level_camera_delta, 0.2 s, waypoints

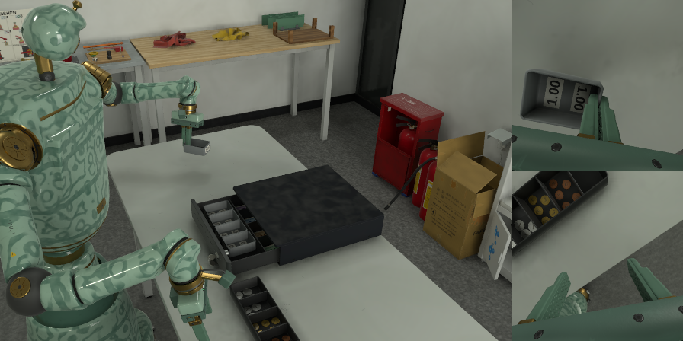R -110 826 736, 21 98 1, 5 0 -100, 80. L -263 850 1632, -8 98 -18, -94 -1 33, 2. Base. Camera 1713, 0 51 86, 100 0 0

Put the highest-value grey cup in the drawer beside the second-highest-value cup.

R500500500 L515477460499495500498 B500500500
